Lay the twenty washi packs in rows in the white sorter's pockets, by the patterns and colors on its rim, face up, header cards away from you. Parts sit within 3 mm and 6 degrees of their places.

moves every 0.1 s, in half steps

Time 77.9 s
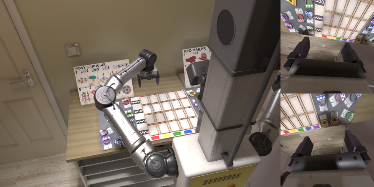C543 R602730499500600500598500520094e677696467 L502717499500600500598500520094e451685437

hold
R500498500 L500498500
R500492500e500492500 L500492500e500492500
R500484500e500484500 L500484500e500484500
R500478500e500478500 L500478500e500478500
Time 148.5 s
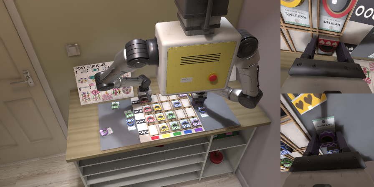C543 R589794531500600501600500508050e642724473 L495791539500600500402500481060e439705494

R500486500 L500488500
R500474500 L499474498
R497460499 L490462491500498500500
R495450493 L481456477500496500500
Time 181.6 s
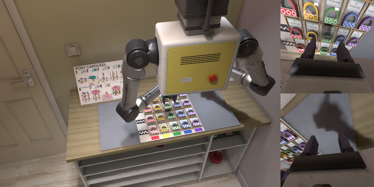C543 R612771552500600500599500489060e660713486 L535766510501600500598499519060e472729458

done
